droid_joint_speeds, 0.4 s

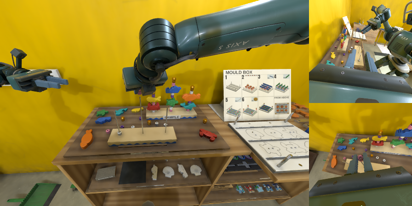R joints 136 19 -105 111 -96 62 79, 462 31 259, 69 25 -68, 35 -94 1, 16. L joints 102 55 -98 47 -4 105 -86, 509 332 272, -10 -98 -15, -99 11 0, 27. Torso joints 279. Base. Camera 119 -5 410, 86 -4 -52, -5 -100 0

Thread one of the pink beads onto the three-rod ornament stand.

[-0.01, -0.01, -0.01, 0.06, -0.05, 0.01, 0.10, 0.88, 0.00, 0.00, 0.00, 0.00, 0.00, 0.00, 0.00, 0.75, 0.000, 0.000, 0.000, 0.000]
